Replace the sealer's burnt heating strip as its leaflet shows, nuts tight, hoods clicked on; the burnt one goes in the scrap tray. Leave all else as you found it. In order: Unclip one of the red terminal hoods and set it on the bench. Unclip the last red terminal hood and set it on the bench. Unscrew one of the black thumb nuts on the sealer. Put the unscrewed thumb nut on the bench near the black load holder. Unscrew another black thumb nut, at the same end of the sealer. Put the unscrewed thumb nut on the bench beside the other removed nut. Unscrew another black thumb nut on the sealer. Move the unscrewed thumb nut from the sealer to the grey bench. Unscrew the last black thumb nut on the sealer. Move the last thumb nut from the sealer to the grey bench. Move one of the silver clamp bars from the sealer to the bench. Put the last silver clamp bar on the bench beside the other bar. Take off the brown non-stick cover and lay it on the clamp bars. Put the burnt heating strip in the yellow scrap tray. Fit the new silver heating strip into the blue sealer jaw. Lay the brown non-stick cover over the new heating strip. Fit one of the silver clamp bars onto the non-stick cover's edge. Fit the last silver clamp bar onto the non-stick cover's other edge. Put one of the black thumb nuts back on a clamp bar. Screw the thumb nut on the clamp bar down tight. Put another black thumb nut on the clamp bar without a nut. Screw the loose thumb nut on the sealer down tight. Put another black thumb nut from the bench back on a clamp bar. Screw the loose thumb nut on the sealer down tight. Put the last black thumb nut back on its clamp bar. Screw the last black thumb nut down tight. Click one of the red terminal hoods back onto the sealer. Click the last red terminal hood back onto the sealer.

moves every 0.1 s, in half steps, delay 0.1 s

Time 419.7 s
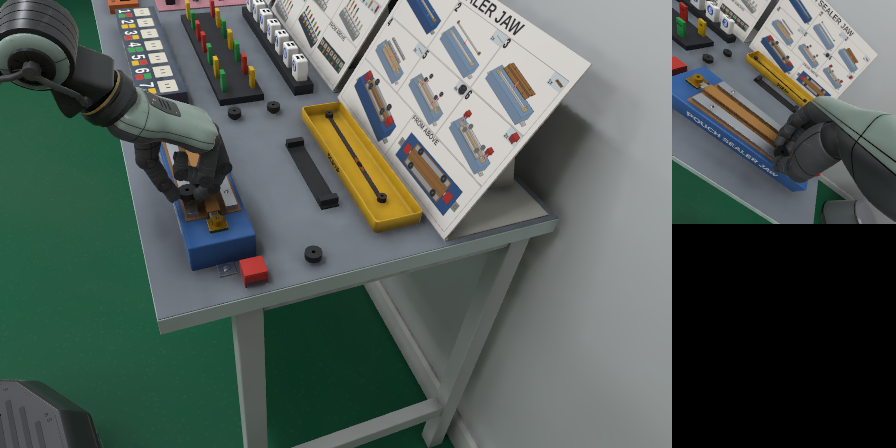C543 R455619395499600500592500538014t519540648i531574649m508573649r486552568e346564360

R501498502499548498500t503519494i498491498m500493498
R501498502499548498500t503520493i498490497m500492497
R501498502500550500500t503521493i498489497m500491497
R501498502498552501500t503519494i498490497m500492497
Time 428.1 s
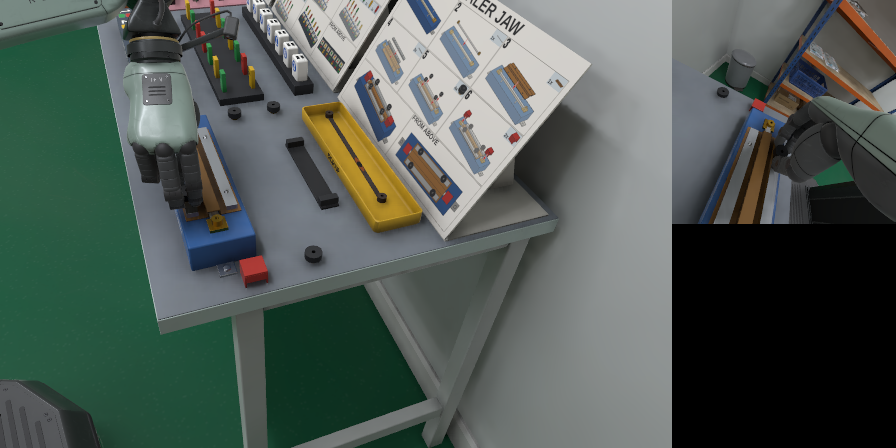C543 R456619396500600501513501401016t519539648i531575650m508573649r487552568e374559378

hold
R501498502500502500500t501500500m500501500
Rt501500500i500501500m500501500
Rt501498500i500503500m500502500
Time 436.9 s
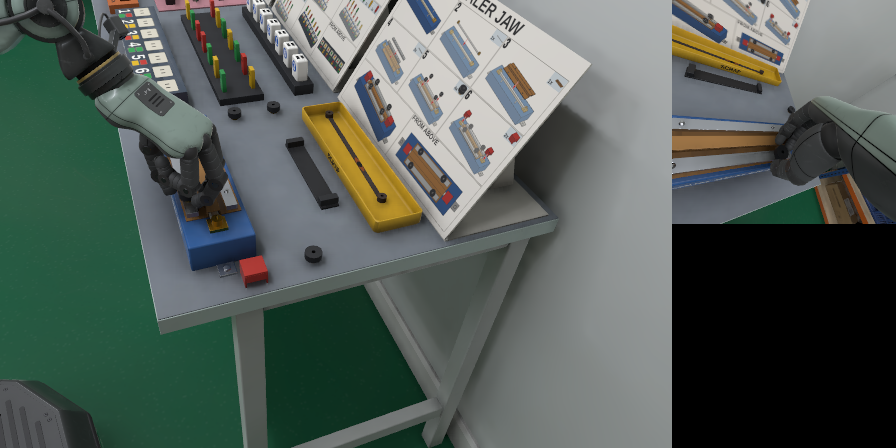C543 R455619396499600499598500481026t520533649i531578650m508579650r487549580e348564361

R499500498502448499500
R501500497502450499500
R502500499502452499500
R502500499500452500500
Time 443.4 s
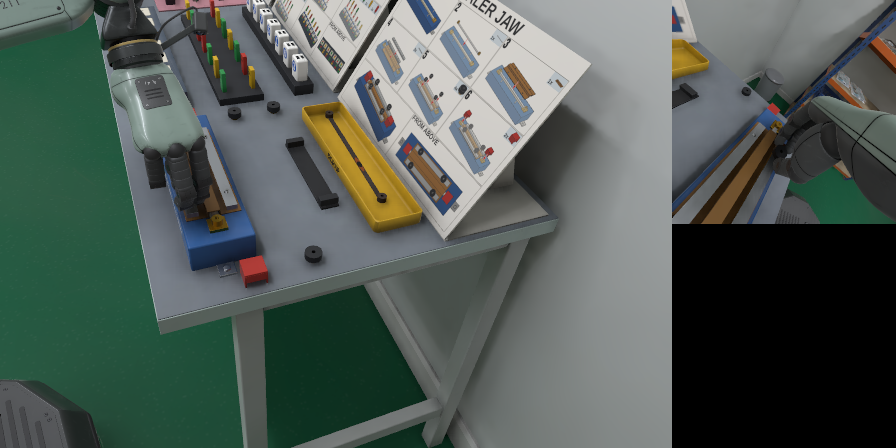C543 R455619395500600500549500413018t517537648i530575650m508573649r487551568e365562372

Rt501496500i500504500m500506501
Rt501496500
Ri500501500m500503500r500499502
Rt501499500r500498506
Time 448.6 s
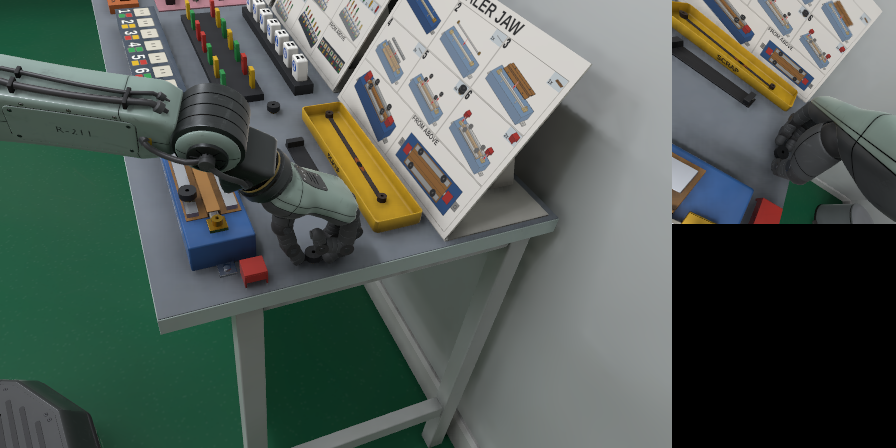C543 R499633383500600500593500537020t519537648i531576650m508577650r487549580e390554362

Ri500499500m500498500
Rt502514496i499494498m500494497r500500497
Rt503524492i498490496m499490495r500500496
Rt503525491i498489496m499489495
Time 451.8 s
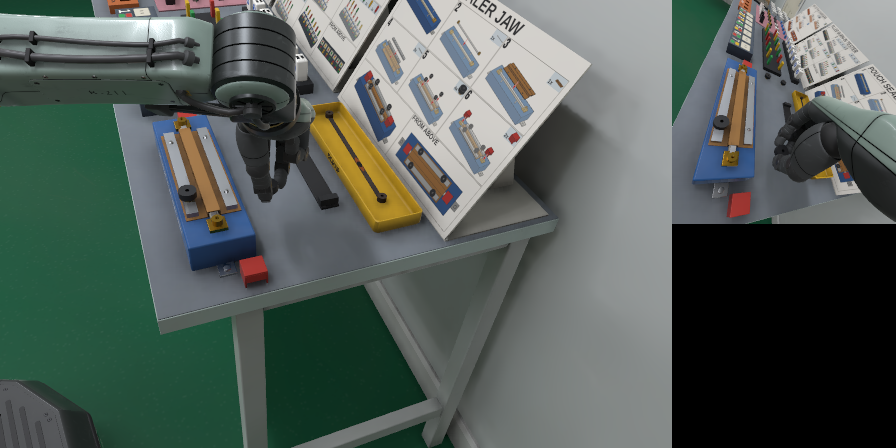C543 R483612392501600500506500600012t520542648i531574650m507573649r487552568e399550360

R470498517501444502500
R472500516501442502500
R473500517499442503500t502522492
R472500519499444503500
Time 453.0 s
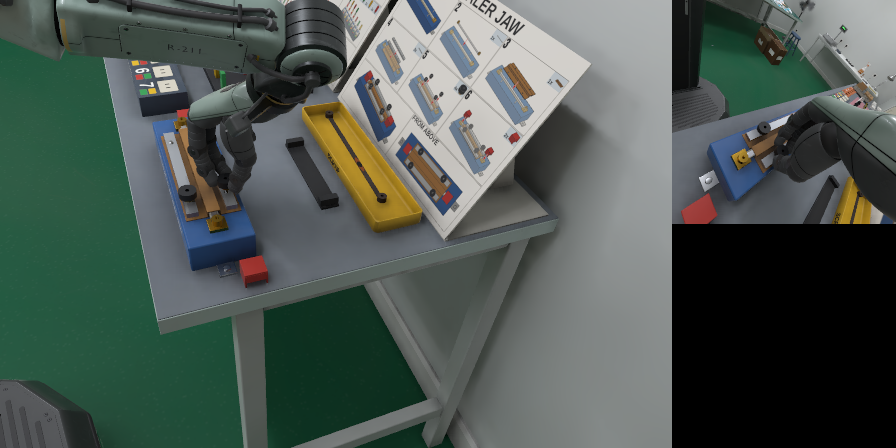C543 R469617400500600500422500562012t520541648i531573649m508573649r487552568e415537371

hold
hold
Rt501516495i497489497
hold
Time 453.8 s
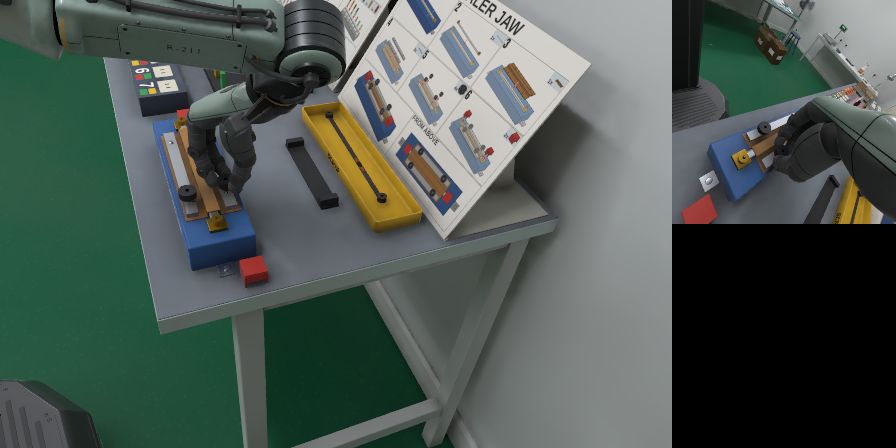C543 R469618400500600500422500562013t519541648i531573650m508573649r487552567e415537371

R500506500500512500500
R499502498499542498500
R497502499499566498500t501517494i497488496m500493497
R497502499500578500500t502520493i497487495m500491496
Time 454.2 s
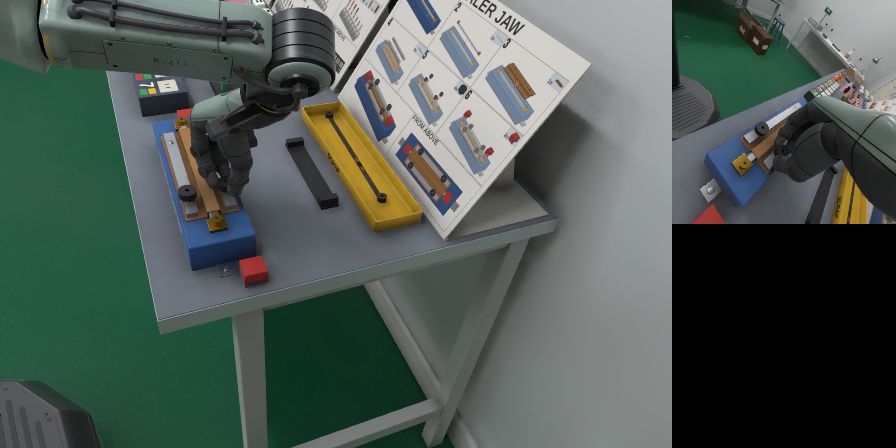C543 R469619400500600500437500577013t519541648i531573649m508574649r487552567e411540369

R497502499502584499500t503523492i497486495m500490496
R497502499502586499500t503523491
R498502501502584499500t503524491i497485495m500490496
R498502501499582498500
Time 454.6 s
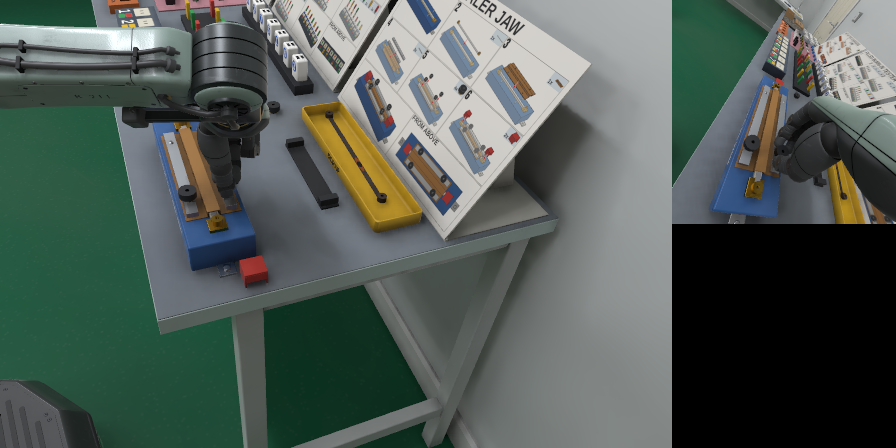C543 R468619400499600500495500600012t519541648i531573649m508573649r487552567e393553363

R498502501499580498500
R498502501502576499500
R500502500502572499500
R500502500499566498500t503523492i497486495m500491497
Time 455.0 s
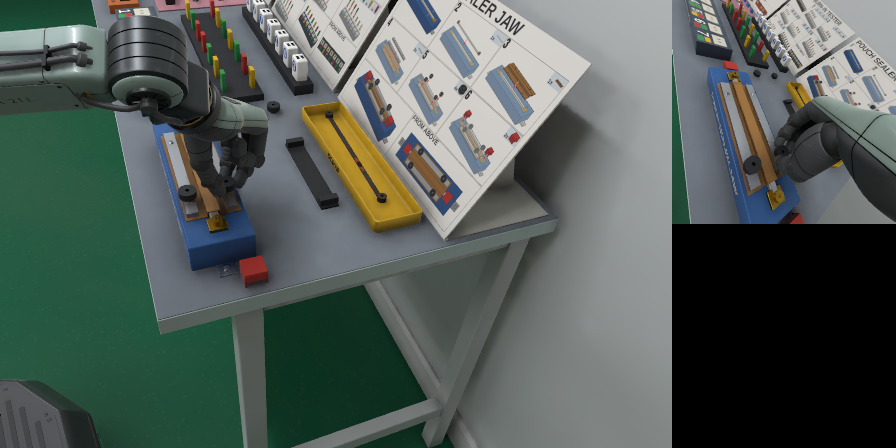C543 R468619400499600500552500585012t519541648i531573650m508573649r487552567e374560362

R501500502499562498500
R501500502499558498500t503521492i498487495m500492497
R500502500499556498500
R500502500499552498500t503520493i498488495m500493497
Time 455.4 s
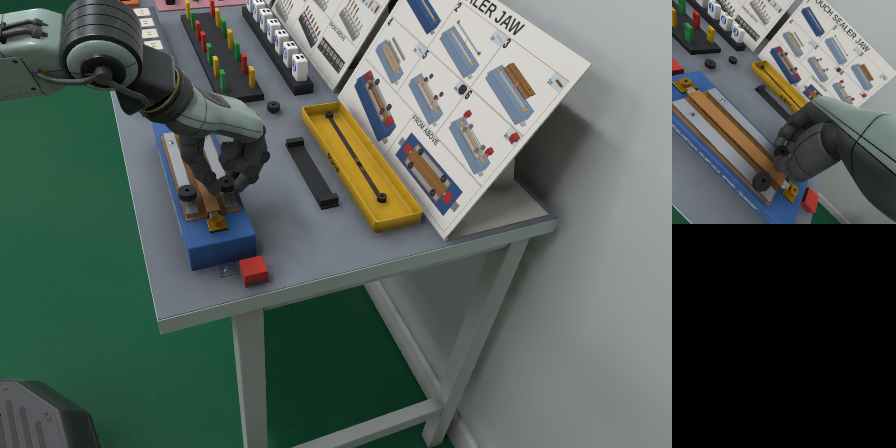C543 R468619400499600500585500553012t519541648i531572649m507573649r487552567e362563363

R501500502500550500500t503519493
R501500502500550500500t503520493
R501500502499550498500t503521493i497488496m500492497
R500500500499550498500t503524491i497487495
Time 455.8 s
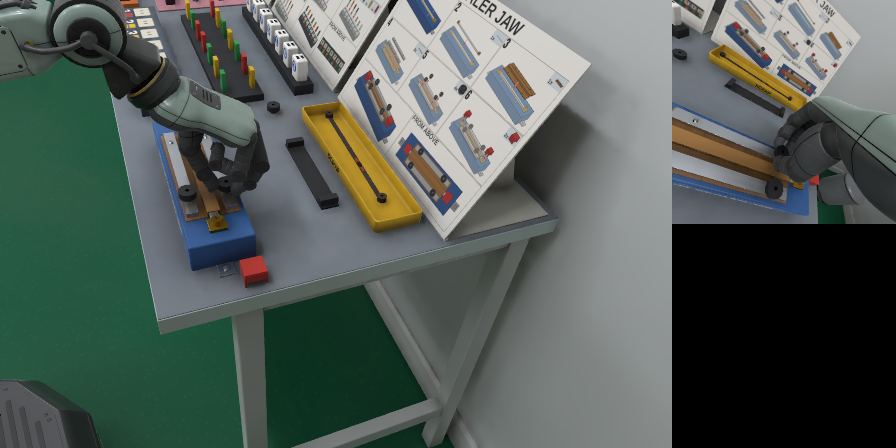C543 R468619400500600500599500516012t519541648i531572649m507573649r487552567e358563363

R500500500500552500500m500491496
R503502501500554500500i497486495
R503500501500558500500
R503500501500562500500
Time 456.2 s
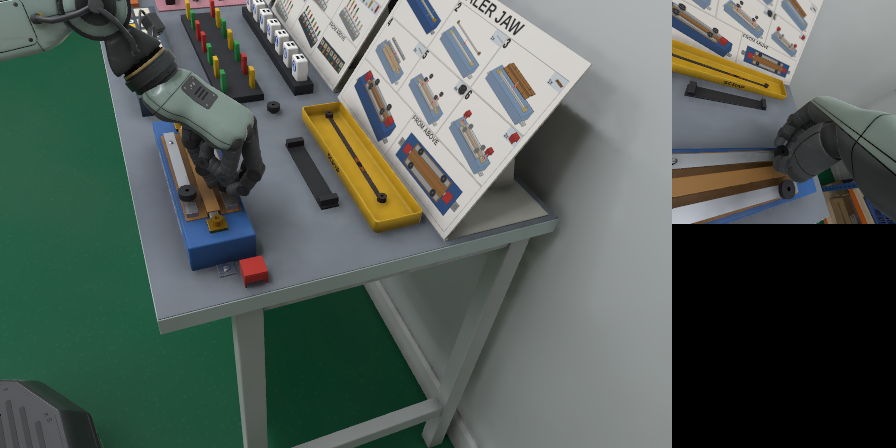C543 R468619401501600500597500475012t519541648i531572649m507573649r487552567e359563366

R503500501501566502500
R503500501501572502500
R503502501499576503500
R503500501499578503500t504523491i497487495m501492497
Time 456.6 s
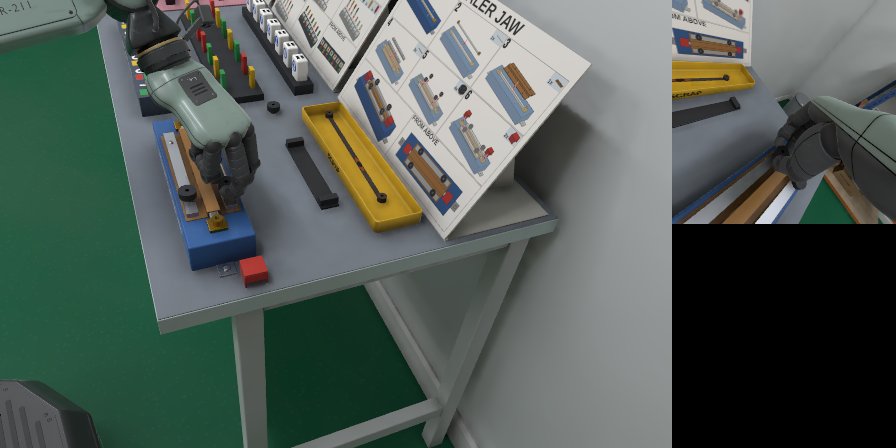C543 R468619401501600501571500429012t518541648i531572649m507573649r487552567e368561373

R503500501499580503500
R503500501499582503500
R503500501499580503500
R502500499501580502500
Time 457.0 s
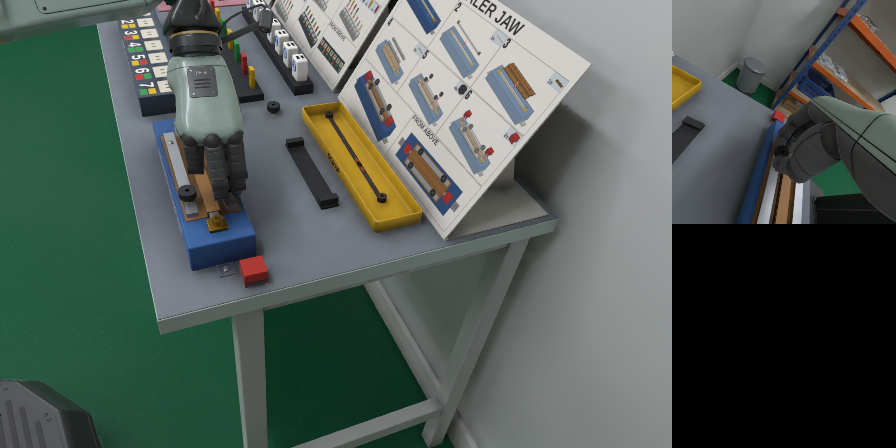C543 R468619401501600500516500401013t518541648i531572649m508573649r487552567e384554384

R502500499501572502500
R502496499501542504500
R502494499
R502492499
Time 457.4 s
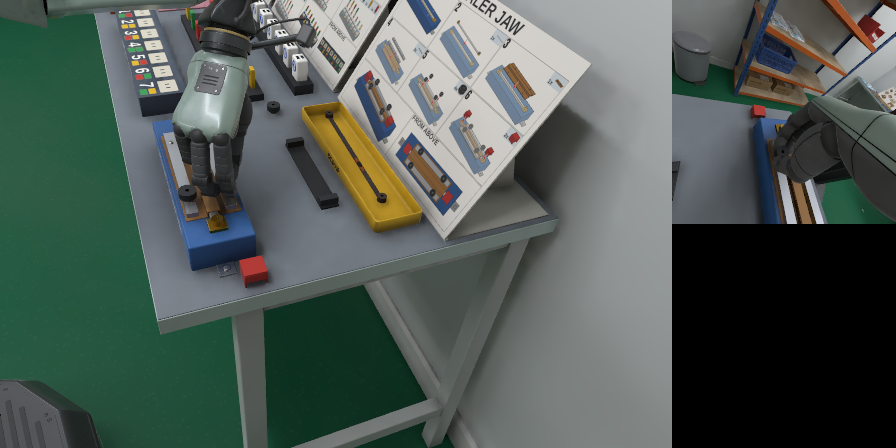C543 R469619401500600499475499403013t518541647i531572649m508573649r487552567e399544390

R500490500
R500492500502500499500
hold
Rt505522492
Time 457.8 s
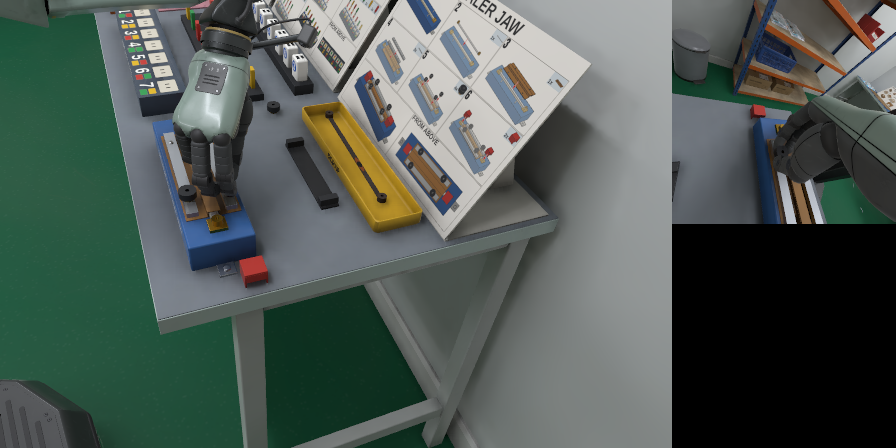C543 R469618401500600500475500403013t518541648i531572649m508573650r487552567e399544390

hold
hold
R500496500
R500500500t503515496i498491497m500494498
R500500500t501505499i499497499m500498499
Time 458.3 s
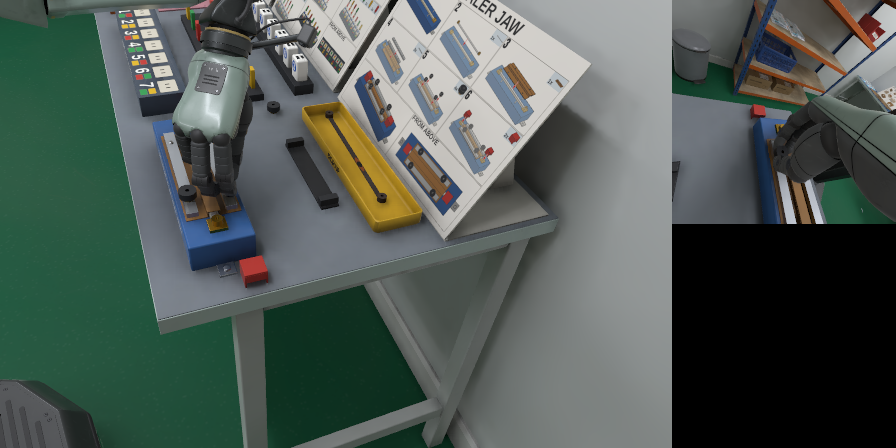C543 R469619401500600500475500403013t519541648i531572649m508573649r487552567e399544390

Rt500499500i500501500m500501500
hold
Rt500499500i500501500m500501500
Rm500501500
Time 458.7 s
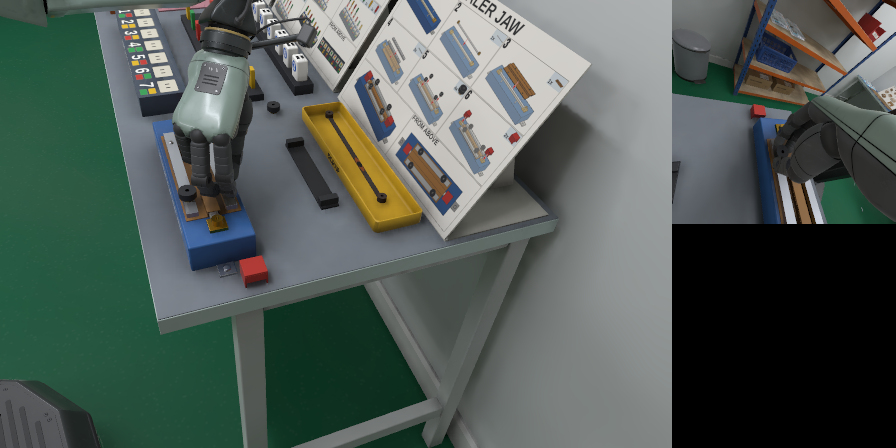C543 R469619401500600500475500403017t518539648i532574650m508575650r487552567e399544390

Rt500497500i500503500m500503500
Rm500504500
Ri499503500
Ri500501500m500501500r500499502
R499500498500492500500t501499500i500501500r500498506
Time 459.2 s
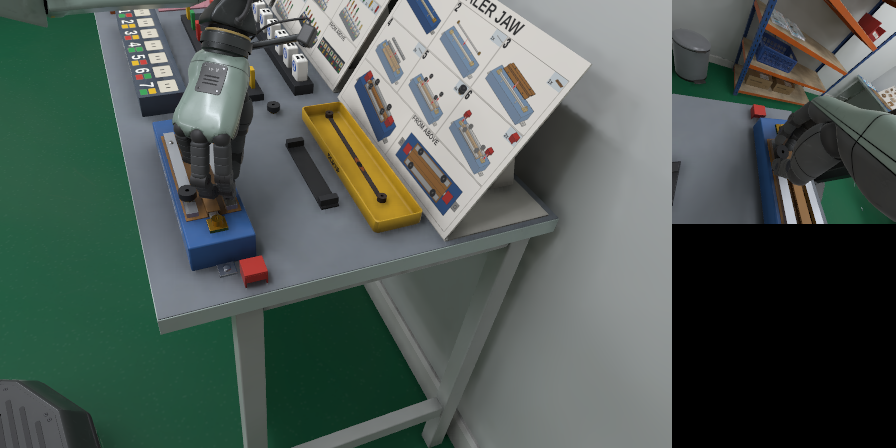C543 R469619401500600500475500403023t518536648i531577650m508579650r487552567e399544390

R499500498500464500500t501498500i500501500r500499507
R497502499500434500500t501498501r500499506
R496500501500422500500r500499506
R496500501499420498500r500498505
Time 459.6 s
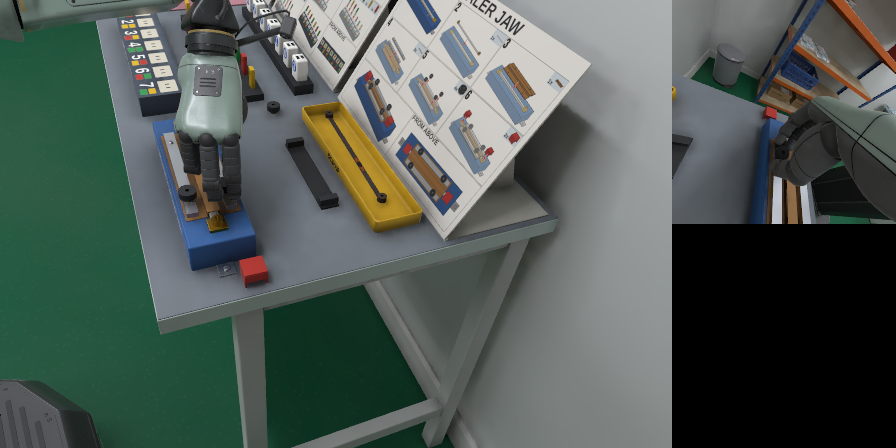C543 R469619401500600501509501400025t519534648i531578650m508579650r487550574e391550387

R497500499499418498500r500499504
R497502499500418500500
R499500498502422499500r500500501
R499500498501424497500
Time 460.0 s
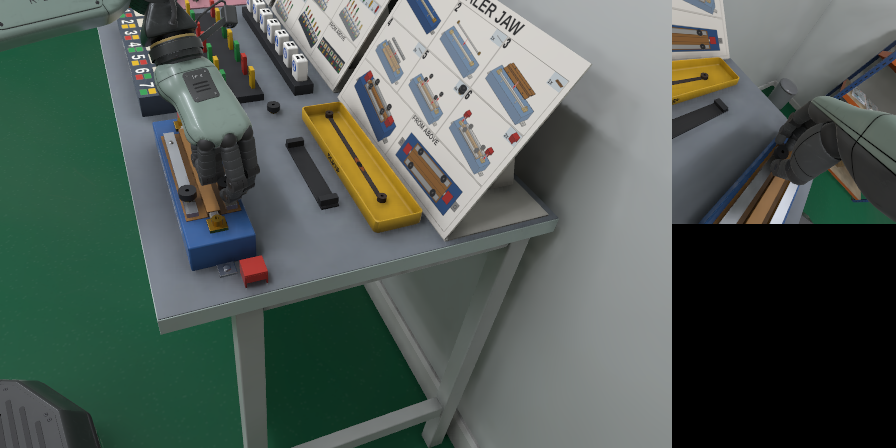C543 R468619401499600500566501425026t519534649i531578650m508579650r487549579e374559377

R499500498501428497500
R497500499502432499500
R499500498502436499500
R499502498501440497500
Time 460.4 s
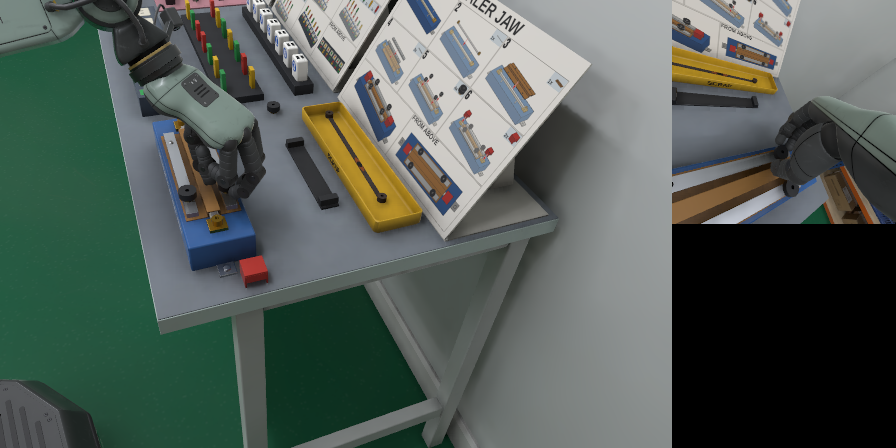C543 R468619401499600500595501470026t519534649i531578650m508579650r487549579e362563368

R499500498501444497500
R500500500502448499500
R502500499503450501500
R501500497502450499500
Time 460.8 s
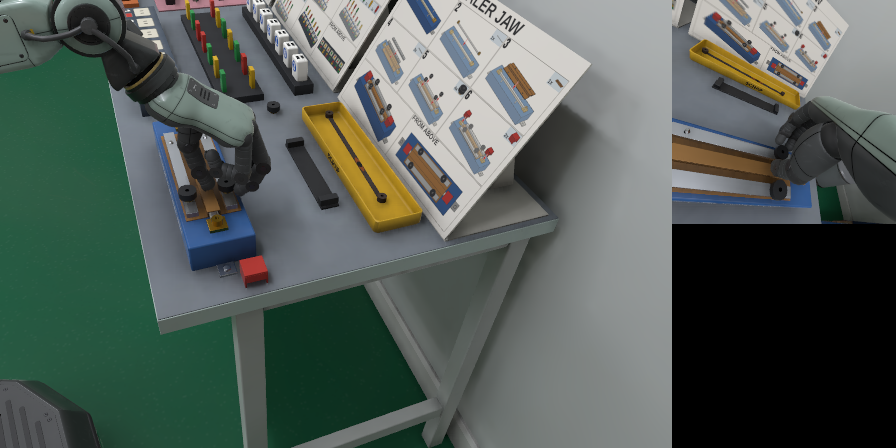C543 R468619401500600499599500512026t519534649i531578650m508579650r487549579e357563364

R501500497502450499500
R501500497500450500500
R502500499500450500500
R500500500501448502500
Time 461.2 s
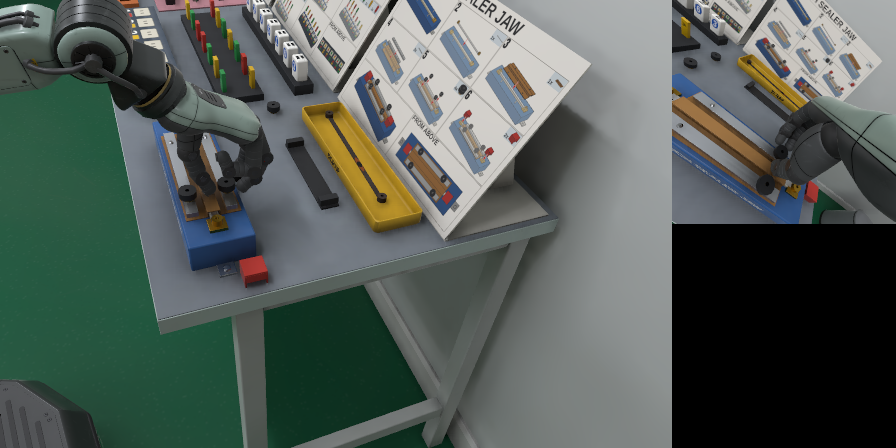C543 R468619400501600499587500549026t519534649i531578650m508579650r487549579e359563363

R502500499501444502500
R502500499501440502500
R502500499501434502500
R502500499500430500500
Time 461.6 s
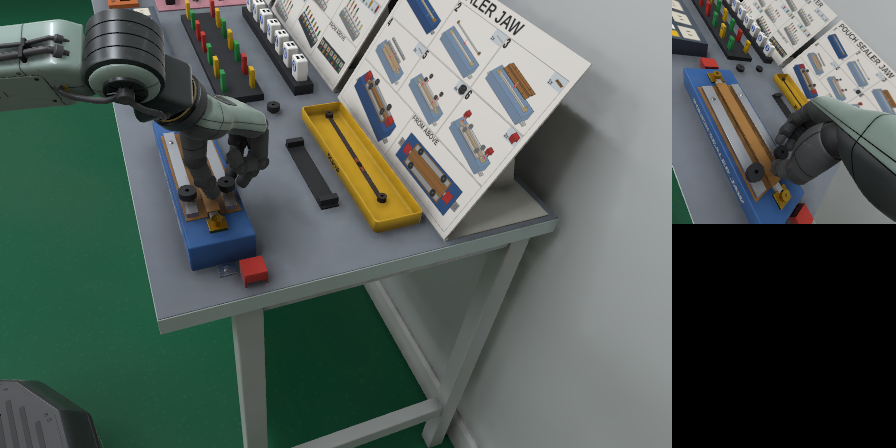C543 R468619400500600500557500582026t519534649i531578650m508579650r487549579e368562362

R502500499498426501500
R502500499499422503500
R502500499499420503500
R502500499499418503500
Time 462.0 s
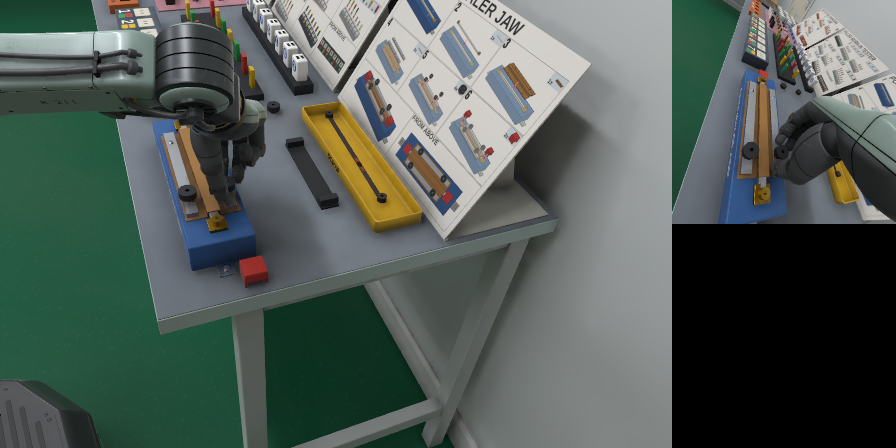C543 R468619400501600500502500600026t519534649i531578650m508579650r487549579e385557363

R502498499499416503500
R502498499498416501500t500503500i500499500m500498500
R501498502498420501500t500505500i500496500m500495500
R499498503497428502500
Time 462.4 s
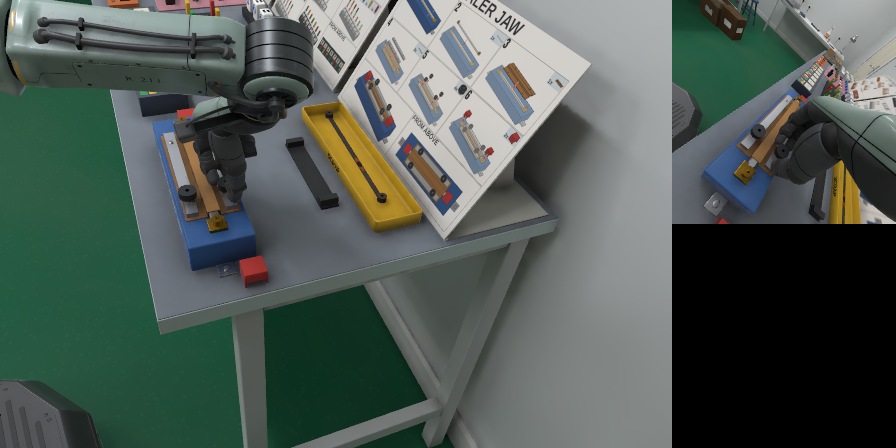C543 R469619400501600501442500581024t519535649i531578650m508578650r487549579e405546366

R498498501497456502500i500496500m501500500
R499498498498484501500t501507498i499498500m500497499r500500499
R499498498t502515495i499495498m500494497r500500496
Rm499493497
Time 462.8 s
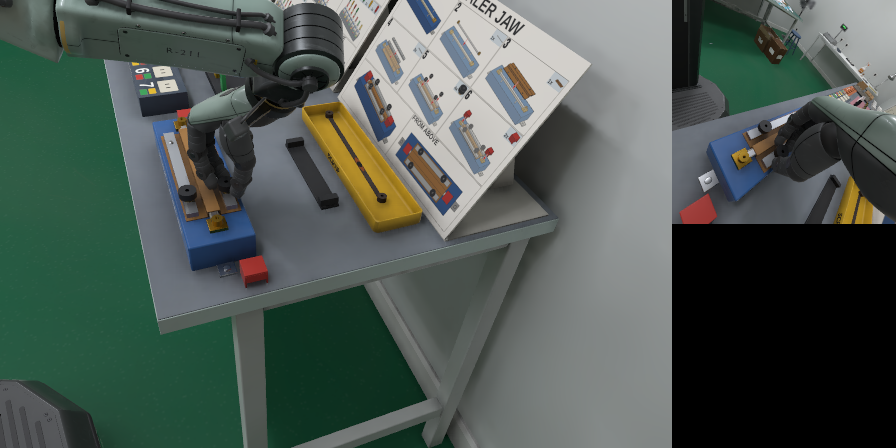C543 R469619400500600500422500562018t519539649i531575650m508576650r487549579e415537371

R500498500498506501500i499495498m499493497r500500496
R499498498498534501500t501517494i499493498m499491496r500500497
R499498498500564500500t501517494r500500497
R496498498502578499500t502518494i498492497m500490496r500500497
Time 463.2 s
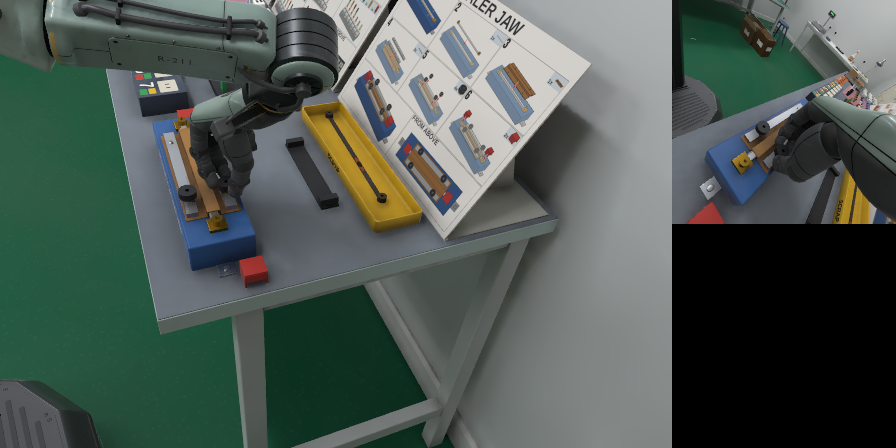C543 R469619400500600499434500575015t519541648i531575649m507575649r487549574e412540370

R497498499502582499500t503521492i498490496m500489495r500501497
R497498499500584500500t504524491i498489496m500487495r500501497
R498498501499584498500t505525490i498488496m500487494r500501497
R498496501501582497500t505526490m500486494
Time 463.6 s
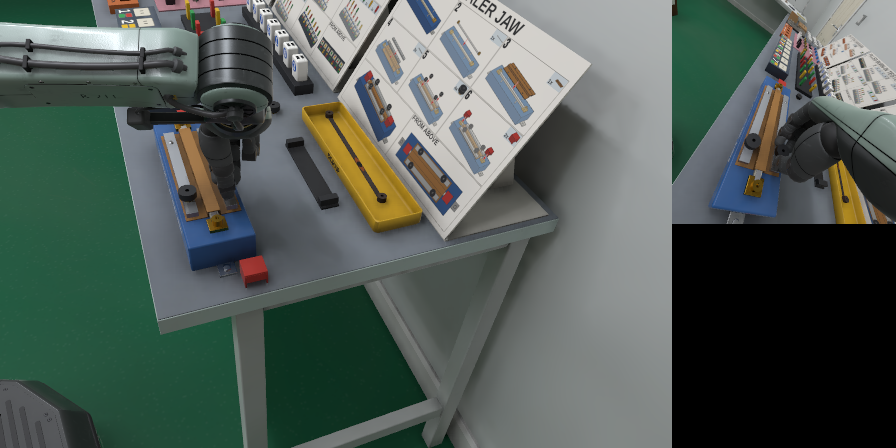C543 R468619400499600499492501600013t518542647i531574649m508575649r487550570e394552364

R498496501501580497500t505525490m500487494r500501498
R498498501501576497500t504524491i498489497m499488495r500502499
R499496503501572497500
R499496503501566497500t504522492i498490497m499489495
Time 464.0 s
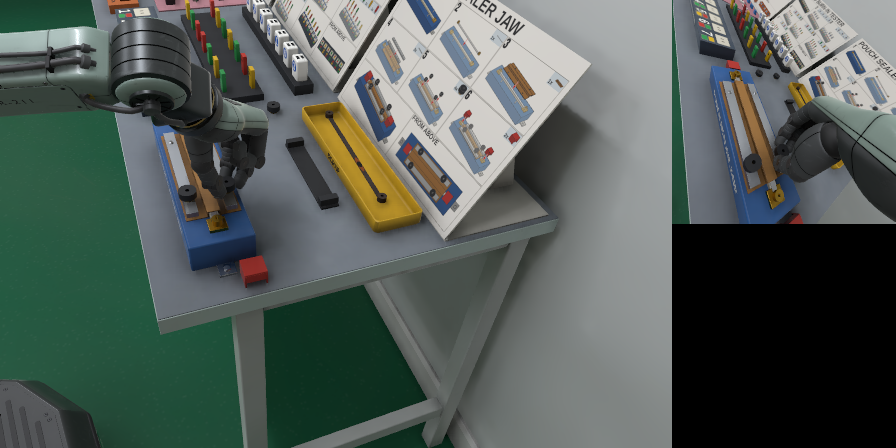C543 R468619400499600500550500587013t519542648i531574649m507574649r487551568e374560362

R501498502499562498500t504520493i498491497m500490496
R501496502499558498500t504518494i498492497m501491496
R501496502501556497500t504517494i498493497
R501498502501552497500t503516495m500492497
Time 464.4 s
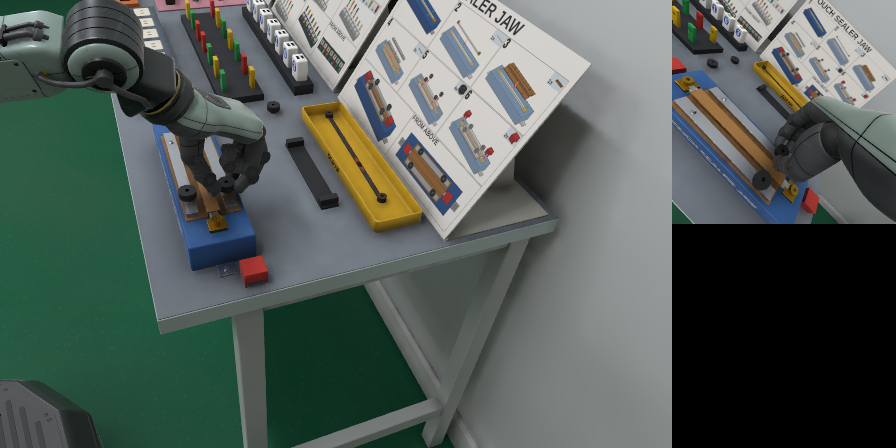C543 R468619400499600500584500554014t519541648i531574649m508574649r487552568e362563363

R501496502499550498500i499493498
R501496502499550498500t503519493i499492497m499491496
R503498501500548500500t503520493
R503496501500550500500t503521493i498490497m500490496
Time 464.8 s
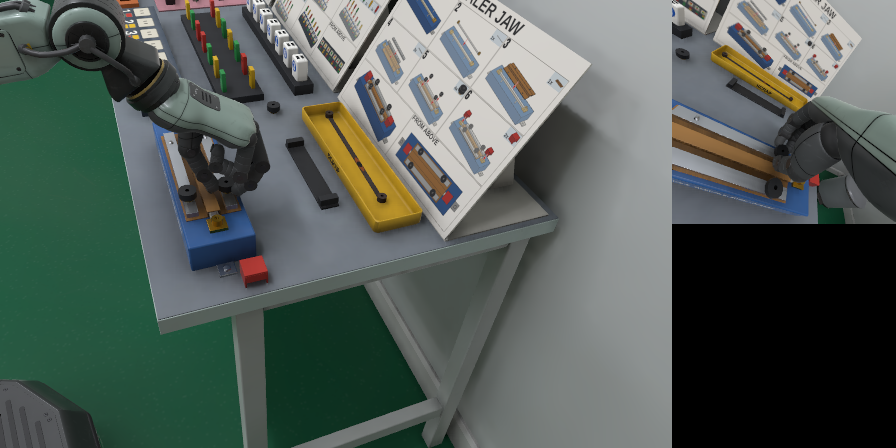C543 R468619400500600500598500518014t519541648i531574649m507574649r487552568e357564363

R503496501499552498500t503522492m500490496
R503496501500554500500t504523492i498489497m500489496
R503496501498558501500i498490497m500490496
R503498501498562501500t503521493i498491497
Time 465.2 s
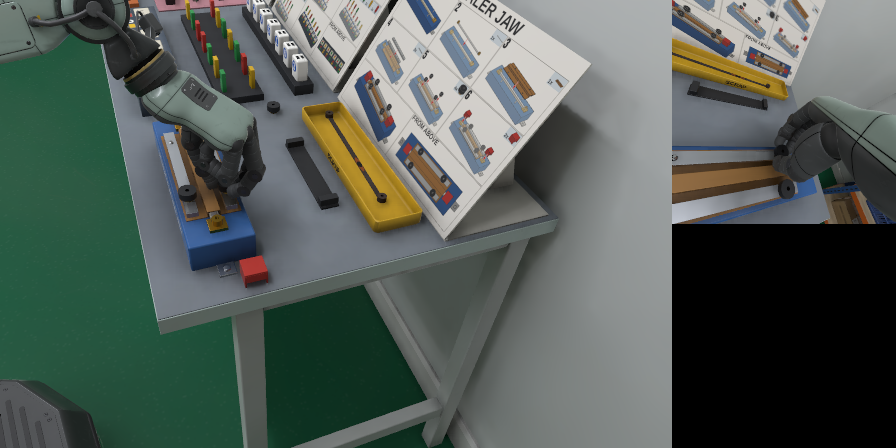C543 R468619401500600501597500477013t519541648i531573649m507573649r487552568e359563365

R503498501500566500500t503519494i498492498m500492497
R503498501498570501500t503517495i498493498m500493497
R503498501498574501500t503516495i499494498
R503498501499578503500t503514496i499495498m500494498
